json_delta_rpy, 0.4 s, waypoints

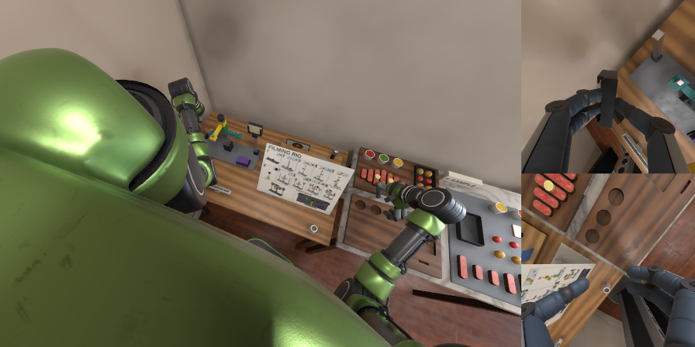R 525 -217 321, 5 -6 -100, -58 -81 2, 46, tips 0 -32 129, 12 31 131, -12 31 131. L 385 697 287, -28 44 -85, 71 -50 -49, 12, tips 0 15 144, 12 -14 146, -12 -14 146. Base. Camera 84 38 1029, 35 25 -90, 58 -81 0

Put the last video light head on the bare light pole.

{"right": {"position": {"x": -0.1, "y": -0.2, "z": 0.0}, "rotation": {"roll": 0.1, "pitch": 0.0, "yaw": 0.0}, "thumb": {"thumb_x": 0.0, "thumb_y": -0.7, "thumb_z": -0.2}, "index": {"index_x": 0.0, "index_y": 0.1, "index_z": -0.1}, "middle": {"middle_x": 0.0, "middle_y": -0.6, "middle_z": -0.3}}, "left": {"position": {"x": 52.0, "y": 16.5, "z": 23.6}, "rotation": {"roll": -7.2, "pitch": -11.2, "yaw": 26.1}, "grip": 0.00, "thumb": {"thumb_x": 0.0, "thumb_y": -21.0, "thumb_z": -9.5}, "index": {"index_x": 0.0, "index_y": 20.9, "index_z": -10.0}, "middle": {"middle_x": 0.0, "middle_y": 20.4, "middle_z": -9.5}}, "base": {"forward": 0.0, "left": -0.1, "turn_left": 0.0}}
